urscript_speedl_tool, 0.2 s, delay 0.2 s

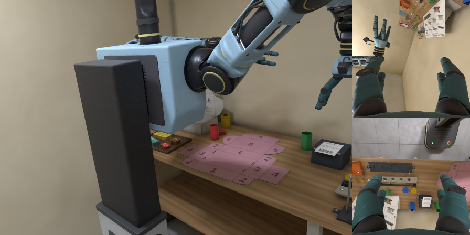R 427 239 700, 0 100 0, -72 0 69, 112, tips 19 -66 131, 19 66 131, -19 66 131, -19 -66 131. L 316 131 1007, 80 16 -58, 53 29 80, 112, tips 19 66 131, 19 -66 131, -19 -66 131, -19 66 131. Base. Camera 1410, -3 31 95, 100 10 0

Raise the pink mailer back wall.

speedl(in_tool([0.000, 0.000, 0.000, 0.00, 0.00, 0.00]), a=5) # right
rq_move(0) # right
set_thumb([0.000, 0.000, 0.000]) # right
set_index([0.000, 0.000, 0.000]) # right
set_middle([0.000, 0.000, 0.000]) # right
set_ring([0.000, 0.000, 0.000]) # right
speedl(in_tool([-0.019, 0.509, -0.106, -1.81, -0.34, -2.00]), a=5) # left
rq_move(0) # left
set_thumb([0.000, 0.000, 0.000]) # left
set_index([0.000, 0.000, 0.000]) # left
set_middle([0.000, 0.000, 0.000]) # left
set_ring([0.000, 0.000, 0.000]) # left
set_base([0.000, 0.000, 0.00])
